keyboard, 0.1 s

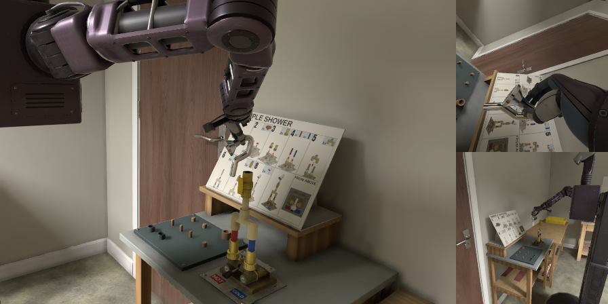R 41 181 924, 36 82 44, -33 -34 88, 11, tips 13 26 104, 20 50 105, 5 50 105, -9 36 47, -18 35 43. Base. Camera 513, 1 23 97, 100 -6 0

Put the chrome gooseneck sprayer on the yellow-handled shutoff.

> d1 r7 s8 q2 x11
